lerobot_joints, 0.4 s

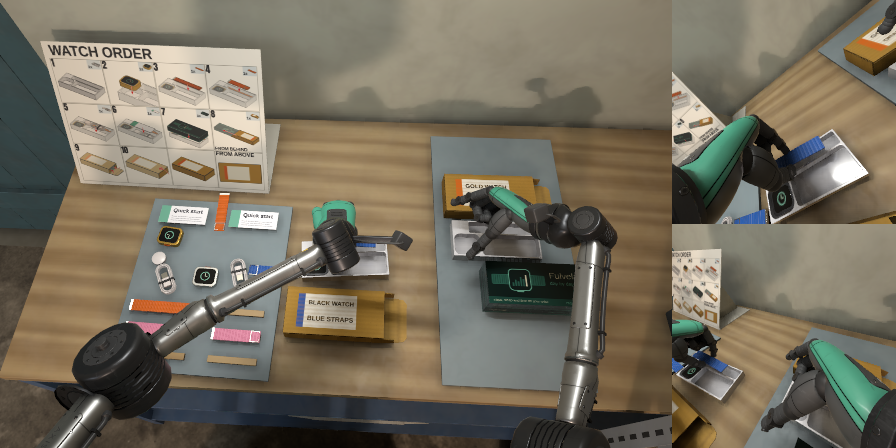R joints 55 43 -23 51 93 -74 -14, 614 -348 112, -13 63 -77, 98 20 -1, 66, tips 15 -8 124, 15 101 125, 7 43 75, -10 40 66, -22 39 60. L joints 71 -10 -71 54 22 -77 66, 601 -129 64, 1 1 -100, -100 -8 -1, 9, tips 15 -29 124, 16 -60 126, 7 -45 63, -10 -42 56, -22 -42 51. Torso joints 267. Base. Camera 186 -154 907, 47 4 -88, 6 -100 -2
{"right_j1.pos": 54.6, "right_j2.pos": 43.2, "right_j3.pos": -23.0, "right_j4.pos": 51.0, "right_j5.pos": 92.9, "right_j6.pos": -73.9, "right_j7.pos": -14.4, "right_grip.pos": 68, "right_thumb_x.pos": 14.6, "right_thumb_y.pos": -8.2, "right_thumb_z.pos": 124.2, "right_index_x.pos": 14.8, "right_index_y.pos": 101.2, "right_index_z.pos": 125.2, "right_middle_x.pos": 6.5, "right_middle_y.pos": 43.4, "right_middle_z.pos": 74.7, "right_ring_x.pos": -9.7, "right_ring_y.pos": 39.8, "right_ring_z.pos": 66.4, "right_little_x.pos": -21.5, "right_little_y.pos": 39.2, "right_little_z.pos": 59.5, "left_j1.pos": 71.2, "left_j2.pos": -9.9, "left_j3.pos": -70.8, "left_j4.pos": 53.7, "left_j5.pos": 22.4, "left_j6.pos": -76.6, "left_j7.pos": 65.9, "left_grip.pos": 9, "left_thumb_x.pos": 14.9, "left_thumb_y.pos": -28.5, "left_thumb_z.pos": 124.4, "left_index_x.pos": 16.3, "left_index_y.pos": -59.9, "left_index_z.pos": 125.6, "left_middle_x.pos": 6.6, "left_middle_y.pos": -45.1, "left_middle_z.pos": 62.8, "left_ring_x.pos": -10.0, "left_ring_y.pos": -42.5, "left_ring_z.pos": 56.0, "left_little_x.pos": -22.0, "left_little_y.pos": -42.3, "left_little_z.pos": 50.9, "t1.pos": 266.8, "forward.pos": 0.0, "left.pos": 0.0, "turn_left.pos": 0.0}

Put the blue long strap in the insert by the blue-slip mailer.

{"right_j1.pos": 54.6, "right_j2.pos": 43.0, "right_j3.pos": -23.0, "right_j4.pos": 50.6, "right_j5.pos": 92.9, "right_j6.pos": -73.9, "right_j7.pos": -14.6, "right_grip.pos": 68, "right_thumb_x.pos": 14.6, "right_thumb_y.pos": -8.2, "right_thumb_z.pos": 124.4, "right_index_x.pos": 14.8, "right_index_y.pos": 101.4, "right_index_z.pos": 125.3, "right_middle_x.pos": 6.5, "right_middle_y.pos": 43.3, "right_middle_z.pos": 74.8, "right_ring_x.pos": -9.8, "right_ring_y.pos": 39.8, "right_ring_z.pos": 66.5, "right_little_x.pos": -21.1, "right_little_y.pos": 39.2, "right_little_z.pos": 59.3, "left_j1.pos": 74.0, "left_j2.pos": -16.6, "left_j3.pos": -76.9, "left_j4.pos": 41.4, "left_j5.pos": 26.4, "left_j6.pos": -69.7, "left_j7.pos": 68.7, "left_grip.pos": 0, "left_thumb_x.pos": 16.4, "left_thumb_y.pos": -40.5, "left_thumb_z.pos": 121.5, "left_index_x.pos": 17.8, "left_index_y.pos": -48.9, "left_index_z.pos": 122.1, "left_middle_x.pos": 6.6, "left_middle_y.pos": -45.1, "left_middle_z.pos": 62.7, "left_ring_x.pos": -10.4, "left_ring_y.pos": -41.9, "left_ring_z.pos": 56.6, "left_little_x.pos": -21.7, "left_little_y.pos": -42.3, "left_little_z.pos": 50.7, "t1.pos": 268.2, "forward.pos": 0.0, "left.pos": 0.1, "turn_left.pos": 0.0}
